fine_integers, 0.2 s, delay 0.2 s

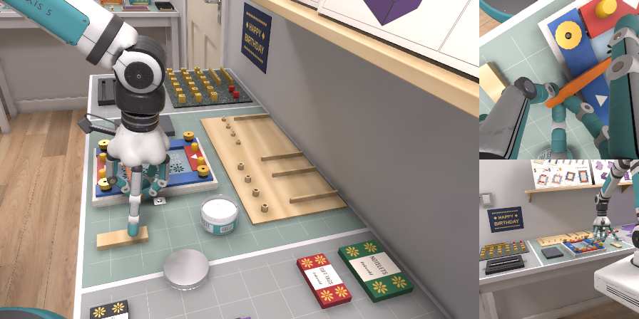R 456 -160 39, -7 12 -99, 98 -15 -9, 11, tips 0 -14 146, 94 -31 144, 8 11 145, -8 11 145, -99 -32 141. Base. Camera 288 -686 462, 51 66 -55, 81 -58 6
45619,-15986,3854,-22835,-19542,-341,1074,0,-1358,14574,9420,-3071,14364,805,1064,14528,-798,1050,14500,-9907,-3238,14057,0,0,0

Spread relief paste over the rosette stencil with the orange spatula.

46110,-17446,5902,-23032,-19482,-133,1987,0,1950,11808,9887,-3228,14006,250,-1903,12425,-256,-1486,12812,-10071,-3286,13953,12,1,0
